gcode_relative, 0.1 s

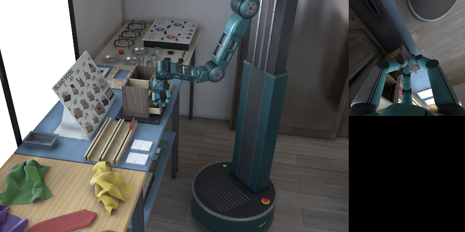R 438 -159 73, -2 2 -100, 23 97 1, 0, tips 0 -6 150, 11 7 152, -6 3 149. Base. Camera 1339 1328 1120, -47 -70 -54, -84 55 1

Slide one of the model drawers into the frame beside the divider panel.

G91 G1 X4.2 Y-4.0 Z-1.2 A0.0 B0.0 C0.0 S32.1
